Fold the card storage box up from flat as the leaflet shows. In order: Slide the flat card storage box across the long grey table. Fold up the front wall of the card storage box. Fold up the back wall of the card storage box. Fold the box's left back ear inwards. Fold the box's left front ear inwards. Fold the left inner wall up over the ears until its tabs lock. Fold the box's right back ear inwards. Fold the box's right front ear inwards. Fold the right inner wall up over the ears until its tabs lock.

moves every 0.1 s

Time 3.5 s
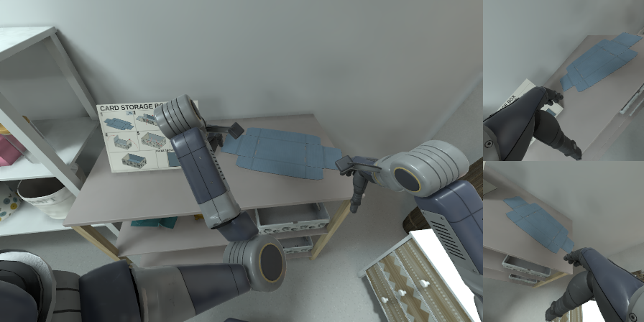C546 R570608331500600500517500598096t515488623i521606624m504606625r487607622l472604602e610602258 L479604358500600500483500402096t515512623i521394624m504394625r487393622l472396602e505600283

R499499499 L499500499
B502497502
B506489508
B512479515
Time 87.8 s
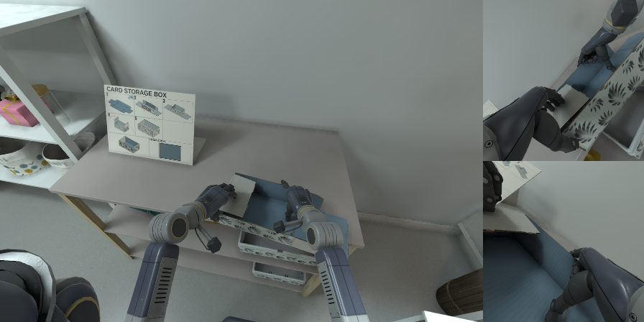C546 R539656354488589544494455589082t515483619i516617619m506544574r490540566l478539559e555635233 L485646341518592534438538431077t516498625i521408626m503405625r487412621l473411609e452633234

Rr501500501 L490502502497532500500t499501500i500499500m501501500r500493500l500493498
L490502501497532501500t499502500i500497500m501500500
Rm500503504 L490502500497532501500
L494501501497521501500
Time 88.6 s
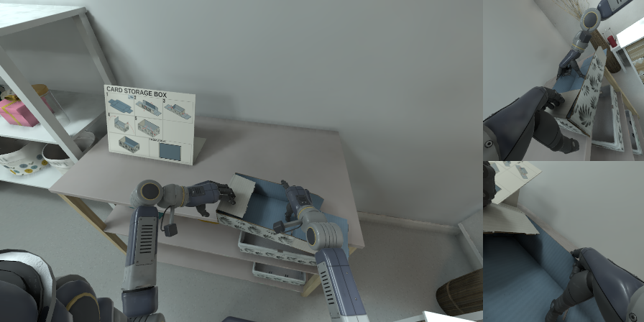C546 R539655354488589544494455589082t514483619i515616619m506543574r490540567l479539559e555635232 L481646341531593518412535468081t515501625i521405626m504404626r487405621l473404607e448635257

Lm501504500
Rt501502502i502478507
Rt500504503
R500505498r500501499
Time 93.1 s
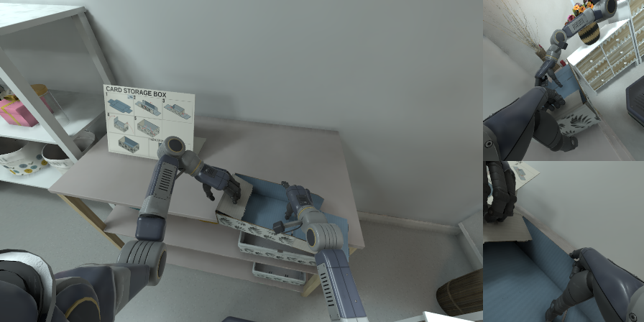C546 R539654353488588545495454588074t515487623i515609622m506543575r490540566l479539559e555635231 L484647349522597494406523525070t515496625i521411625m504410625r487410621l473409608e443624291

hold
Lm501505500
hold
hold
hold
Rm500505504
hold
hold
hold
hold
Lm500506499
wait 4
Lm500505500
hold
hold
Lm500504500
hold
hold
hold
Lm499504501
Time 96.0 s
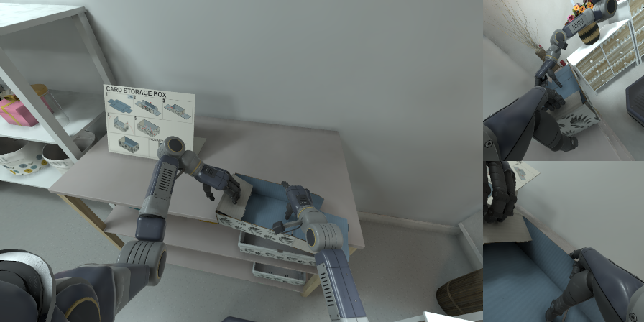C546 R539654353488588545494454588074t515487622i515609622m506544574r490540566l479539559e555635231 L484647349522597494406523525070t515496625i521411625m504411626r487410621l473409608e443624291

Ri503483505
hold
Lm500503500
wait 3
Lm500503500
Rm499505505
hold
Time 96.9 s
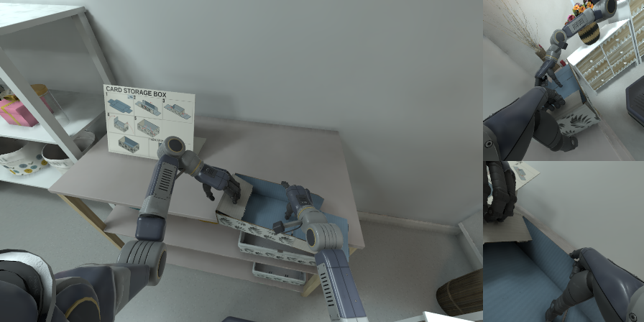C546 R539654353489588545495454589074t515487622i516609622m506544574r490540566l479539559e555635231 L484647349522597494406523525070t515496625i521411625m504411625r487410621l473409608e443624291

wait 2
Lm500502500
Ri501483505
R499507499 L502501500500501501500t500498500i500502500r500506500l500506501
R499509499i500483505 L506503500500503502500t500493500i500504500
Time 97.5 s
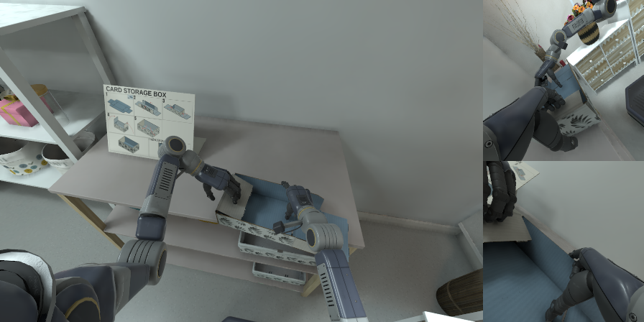C546 R539654353488588546495453588074t515487622i516609622m506544574r490540566l479539559e555635231 L485647349521598494406522526068t515495625i521412625m504412625r487413621l473412609e443624291

R499512499i500482505 L509505501501504503500
R499514499m500505504 L510506501501504503500
R499515499 L509507501501505503500t500495500i500505500m500505500r500502500l500501500
L508510501501506502500t500496500r500505500l500504500
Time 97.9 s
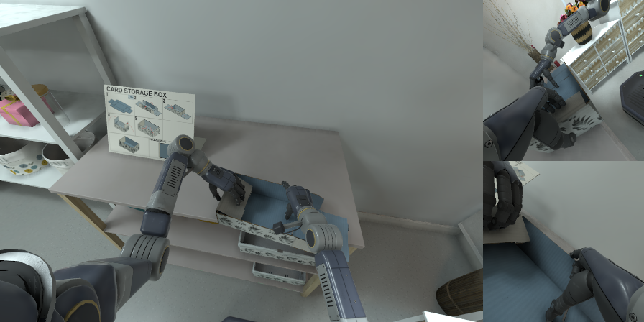C546 R539655354489588547495452588075t515487622i515610622m506544574r490540566l479539559e555635231 L488649350517598494407518533057t515488625i521416625m504415625r487417621l473415609e444623294

L508512501501507502500t500496500i500505500m500505500r500505500l500504500
Rm501504504 L507512501500506503500t500495499i500505500m500504500r500506500l500505500
L504511502500504502500t500495499i500505500m500504500r500504500l500504500
R500515500t501501500m500503504 L500511502501502501500t500495499i500505500m500504500r500504500l500504500
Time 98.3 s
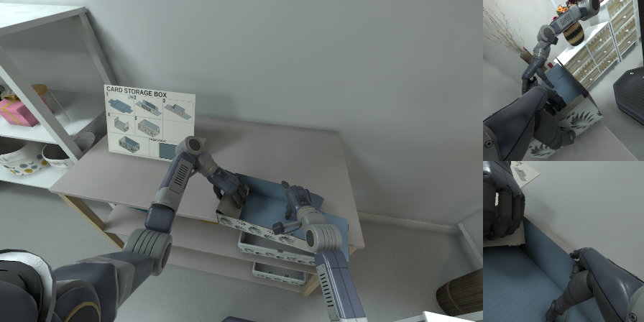C546 R539655354489588547494452588075t514487622i514610621m507544574r490540566l479539559e555635231 L490654351514599493410516540049t515484624i521420625m504420625r488423621l473421609e445621296

Rm500503504 L499512501501501502500t500495500i500505500m500504500r500503500l500504500
L499512501t500495500i500505500m500504500r500504500
L498509501t500496500i500505500l500503500
Rt501500500 L497504501t500494500i500505500m500504500r500504500l500503500
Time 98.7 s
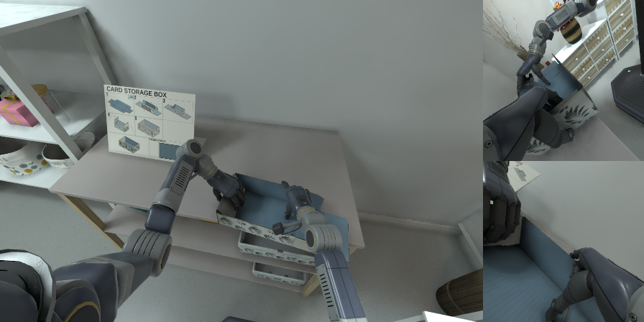C546 R539655354489587547494452587074t515488622i514610621m507544575r490540566l479539559e555635231 L489658351513599494410514541040t515479624i521424625m504424625r488427621l473425609e445621296

Rt501497499 L498501501t500493499i500506500m500504500r500503500l500503500
Ri503481506 L498500502t500492499i500507500m500504500r500503500l500503500
L497500502t501492498i500508499m500505499r500504500l500504500
L497500502t501491498i500509498m500505499r500504500l500504500
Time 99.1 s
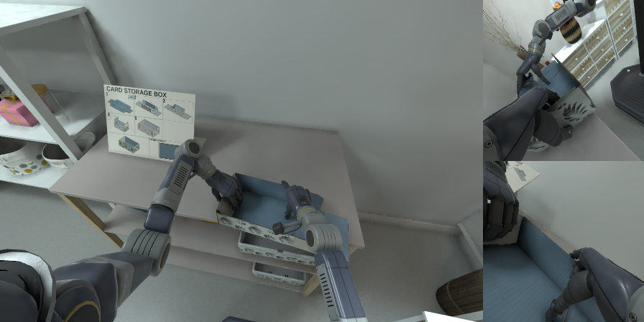C546 R539655354489588547494452588075t515487622i515611621m507544575r490540566l479539559e555635231 L487658351513599494410514541029t516473623i521428625m504429625r488431621l473429609e445621296

Ri503481506m499503503 L498499502t501491498i500510498m500505499r500504500l500504500
L498499501t500492498i500509498m500504499
L497499501t500491498i500508498m500504499r500502500l500502500
L497499501t500491498i500509498m500504500r500502500l500502500
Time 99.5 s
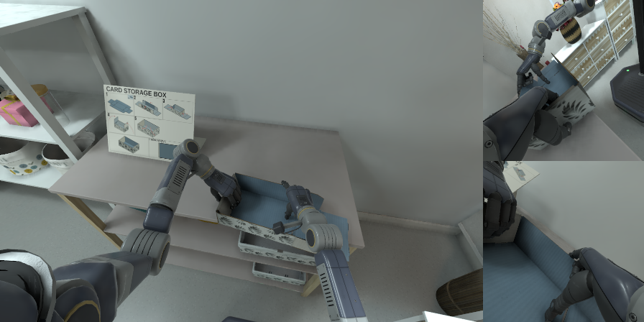C546 R539655354489588547494452588075t516487622i516610622m506544575r490540566l479539559e555635231 L486658352513599494410514541021t516468622i521431625m504432624r487434622l473433610e444621296

L497499502t501490498i500510498l500502500
Lt501490497i500512497m500506499r500503499l500502500
Lt501488497i499514497m500507498r500504499l500502500
Rm501503503 Lt501487496i499515496m500508498l500502500
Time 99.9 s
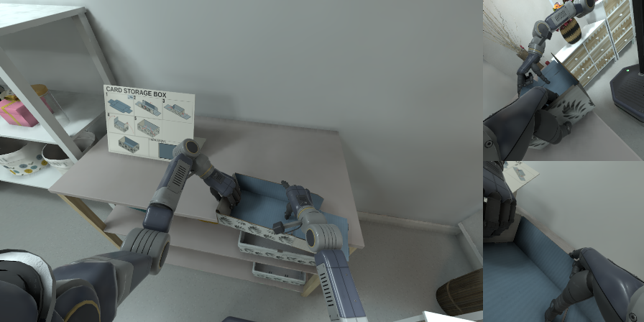C546 R539655354489588547494452588075t516487622i516610622m506544575r490540566l479539559e555635231 L486658352513599494410514541019t516467623i521432625m504433625r487435622l473435610e444621297

Rt499497498i501481505 Lt501486496i499515496m500508498l500502500
Lt501484495i500516496m500508498r501504499l500502500
Rt499498499 Lt501483494i500516495m500508497
Rt499497499i501483505 Li500517495m501508497
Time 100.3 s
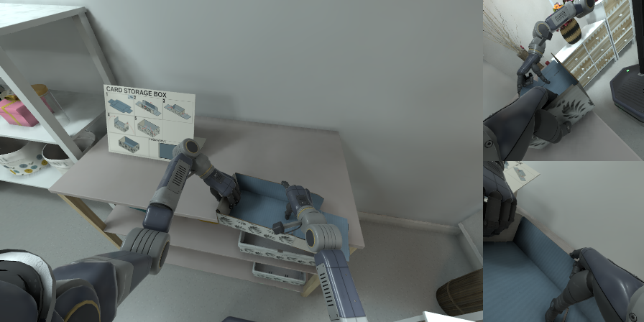C546 R539655354489587547494452588075t515486621i515608622m506544575r490540566l479539559e555635231 L486658352513599494410514541016t515465623i521434625m504435625r488437621l473437610e444621297

Rm500503502 Lt502481493i499517495m501509497r500504499l500502500
Lt502480492
Lt502479492i499517495m500508498
Lt502478491i500517494m500509497r500503499l500501500
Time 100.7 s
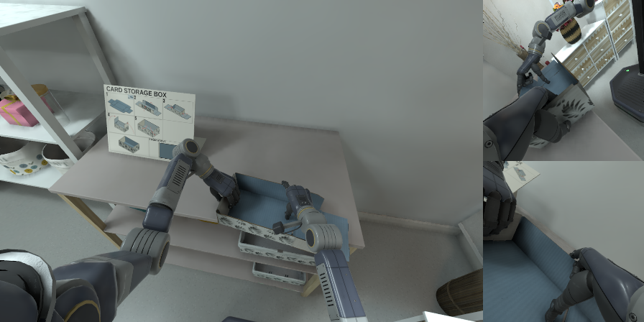C546 R539655354489588547494452588076t515486621i515609622m506544574r490540566l479539559e555635231 L486658352513599494410514541012t515464623i520437625m504438624r488439621l473439609e444621297

Ri502482506 Lt503477490i500518494r500503499l500501500
Lt503475489i500518493m500509496l500502500
Rm500502503
Rt499498499i503480506 Lt503474488i499518493m500508497r500502500l500502500
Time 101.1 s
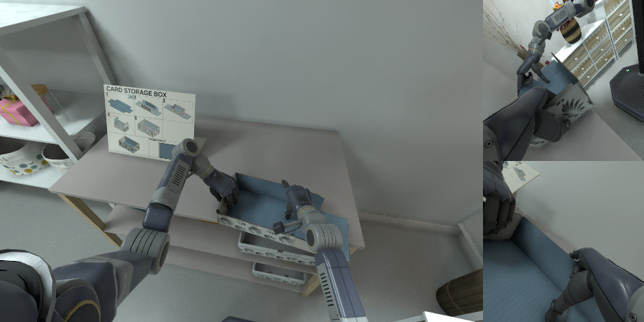C546 R539655354489588547494452588078t515485621i515612621m506544574r490540566l479539559e555635231 L485658352512599494410514541006t515462622i521440624m504441623r488441620l473441609e444621296

hold
Ri503480506 Lm500508498
Li499516494r500502500l500501500
Lt503475488l500502500
Lt503474488i499517494m501508497
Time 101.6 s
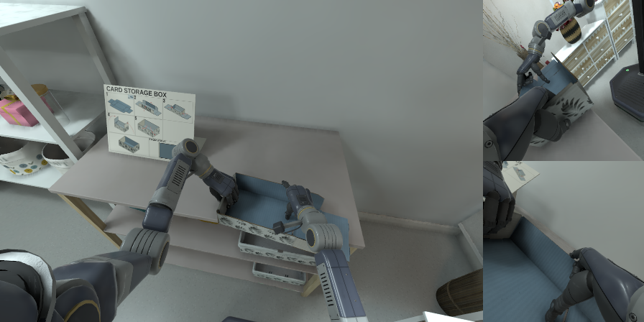C546 R539655354489588547494452588076t515485621i515609622m506544575r490540566l479539559e555635231 L486658352513599494410514541003t516461622i522442624m504443624r488443621l473443610e444621296

Li498518493r500502499
hold
hold
Rm499502502
hold
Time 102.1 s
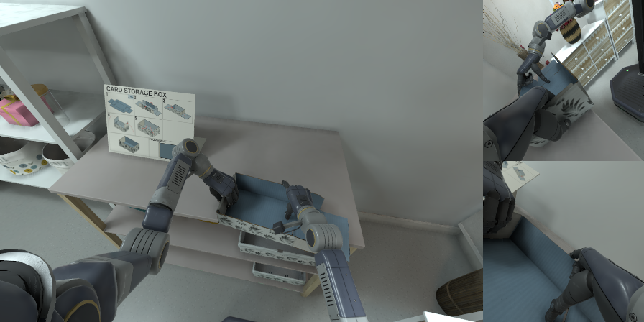C546 R540655354489587547495452588076t515485621i516609622m506544574r490540566l479539559e555635231 L486658352513599494410514541003t516461623i520443625m504444624r487444620l473444610e444621296

hold
Rm500502502
Rt498498499
Ri501482505
hold
Rt498498499
Ri501482505m501502502
hold
R499515497t498498499i501483505
Ri501483505
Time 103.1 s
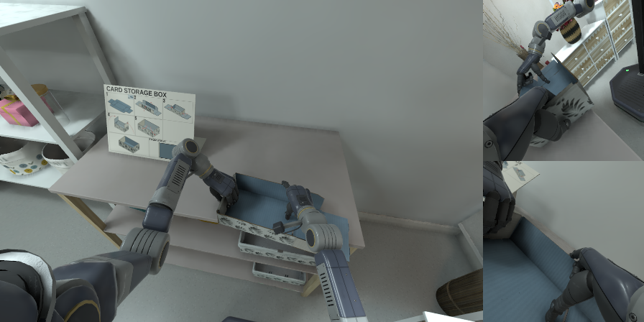C546 R539655354489587547494452588076t515485621i515609622m506543574r490540566l479539559e555635231 L486658352513599494410514541003t516461623i520443625m504444624r487444620l473444610e444621296

Lm500508496l500501500
hold
L501502500499499497500t502478491i500515494m500507497
L500505501497499492500t502481493i500513495m501506497r501500500
L500508501495500488500t501484494i499511496l500501499
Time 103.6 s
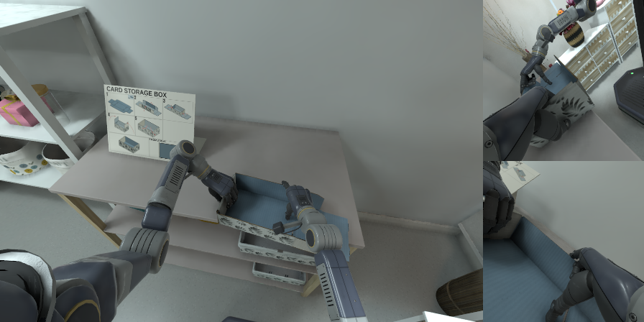C546 R539655354489587547494452588077t514485621i515609622m506544574r490540566l479539559e555635231 L486658352521597491411523540004t516462623i522443625m504444624r488443620l472444610e444620297

L499512501494500488500t501485495m500505498
L500515500495500491500t500487495i499510496m500504498
Rm500502502 L500518500t501484494i500509497m500503499r499499501l500502500
Ri503481506 L499520500i500508498m500502500l500501500
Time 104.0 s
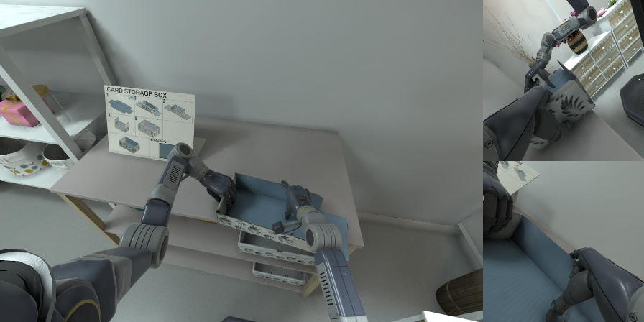C546 R539655355489588547494452588077t514485621i515610621m506544575r490540566l479539559e555635233 L485659353528595489414530541004t517464623i521443624m504445624r488443621l472443609e443619300

Rt500499500 L499522500t500484495i500507498
L499524500r500501500
Ri502480506m500502501 L499525499t500485495m500502499
Rt501499499 L499526499
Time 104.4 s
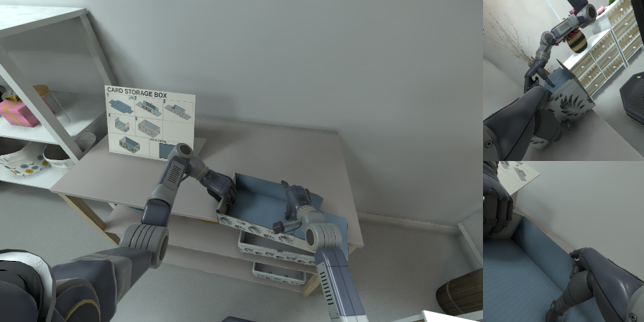C545 R539655355488588547494453588077t514485621i515611621m506544574r490540566l479539559e555635233 L485659354528595490414530541004t517463623i521443625m504445624r488443621l472442609e443619300

hold
hold
hold
Rm500501502 Lt499486496r500501500
hold
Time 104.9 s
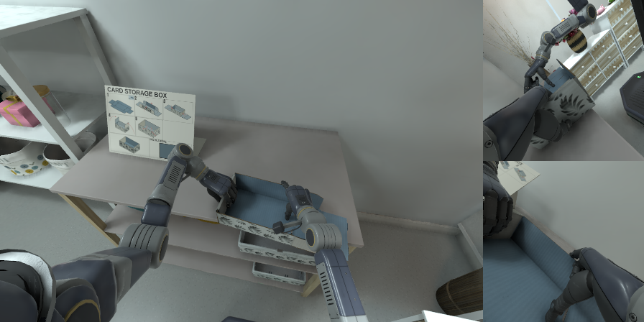C545 R539655355489588547494452588078t515485620i516611621m506544574r490540566l479539559e555635233 L485659354528595490414530541005t517464623i521443625m504445624r488444621l472442609e443619301

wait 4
Rm501501501
hold
Ri501481506
hold
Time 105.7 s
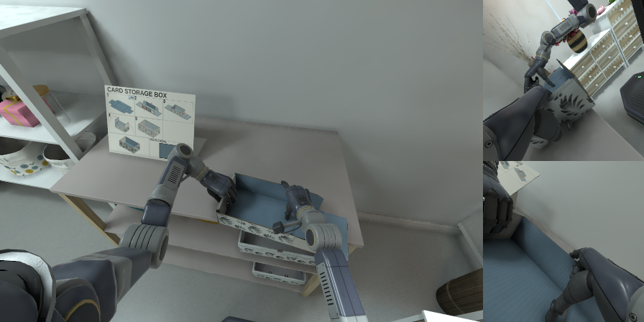C545 R539655355488588547494452588078t515484620i515612621m506544574r490540566l479539559e555635233 L486660354528595490414530541005t517464623i521443624m504445624r488445621l472442609e443619300

hold
hold
Lr500501500
hold
hold
Lr500501500
hold
hold
hold
Rm500501502
hold
hold
hold
hold
Rm500502501
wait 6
Ri501479506
hold
Rt501499500
hold
hold
Rt501500500
hold
hold
hold
Rt500499500
hold
hold
hold
Ri500481505
hold
Rm500501502
hold
Rt500500499i501483505
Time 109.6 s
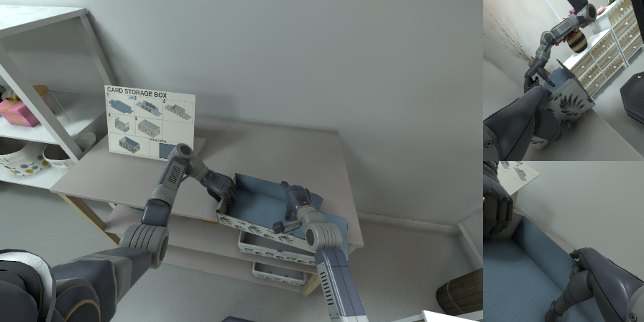C546 R539655355488588547494453588077t515484621i515609622m506543574r490540566l479539559e555635233 L486660354528595490414530541005t517464623i521443624m504445624r488445621l472442609e443619300

Rm500502502
hold
Rt500499500
hold
Ri502482506
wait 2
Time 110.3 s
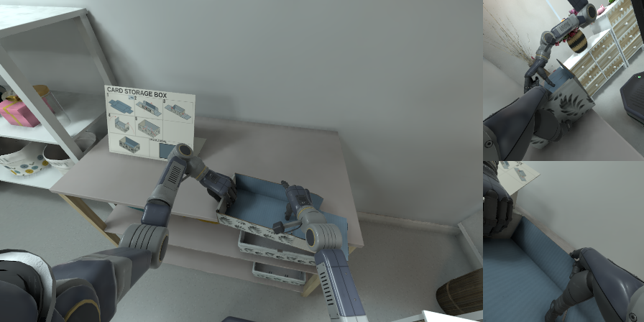C546 R539655355488588547494452588079t515484621i516613621m506543575r490540566l479539559e555635233 L486660354528595490414530541005t517464623i521443624m504445624r488445621l472442609e443619300

Ri501479506
hold
Rm500502501 L498520498495499498500t500492498i500504499m500501500l500501500
L497513496496498500500t500501500i500501500m500501500l500501500
L498506495498498504500t500502500i500498500m500498500r500498500l500498500
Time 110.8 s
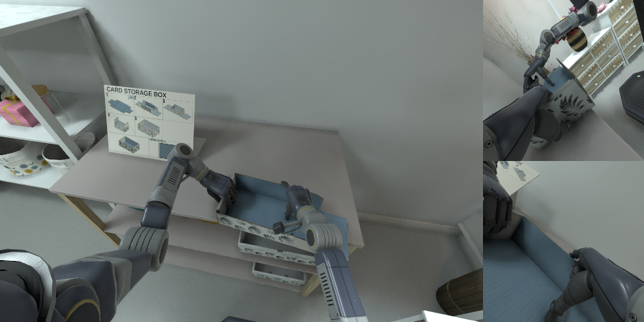C546 R539655354488588547494452588078t515483620i516609622m506543574r490540566l479539559e555635232 L485659353525596491412527540007t517465623i521443625m504444624r487445621l472442610e443620298

L499500495501499509500t500503500i500497500m500497500r500497500l500497500
L502494496504499512500t501503500i500496500m500496500r500496500
Rm500502503 L506493496505497515500t500508500i500491500m500491499r500490500l501492500
L508497497506496515500t499517501i500483500m500486500r500479500l500485500
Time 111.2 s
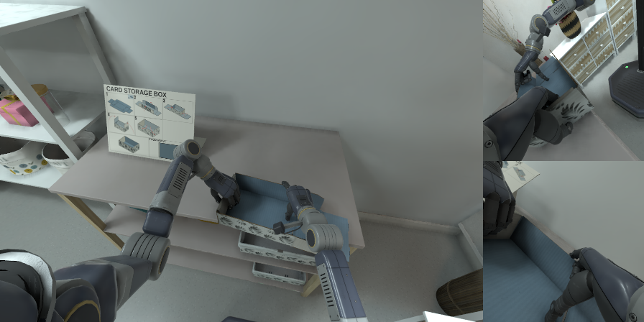C546 R539655354489588547494452588078t515483620i515609622m506543574r490540566l479539559e555635231 L486657351505600498408505538019t517471623i521436625m504437624r487437621l472436610e444622294

Rt499500500 L508502497505497513500t498524501i500476501m500475501r500473500l500477500
L507506498503498510500t498528501i500473501m500472502r500477501l497472497
L503510499t499524501i500473500m500470501r500479500l499476495
Rm500503503 L500511499t500518500m500477500r500480500l501483494
